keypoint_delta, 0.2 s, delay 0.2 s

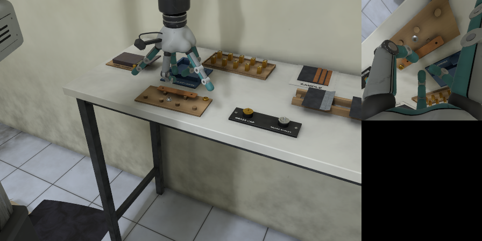R -20 411 791, 0 100 0, 43 0 90, 30, tips 0 -23 133, 112 -36 130, 14 19 132, -13 18 132, -113 -37 129. Base. Camera 1329, -1 57 82, 100 2 0

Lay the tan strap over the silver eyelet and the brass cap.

R500503500499500496502500504i501499499m500500500r500500500l500501500 B500500500
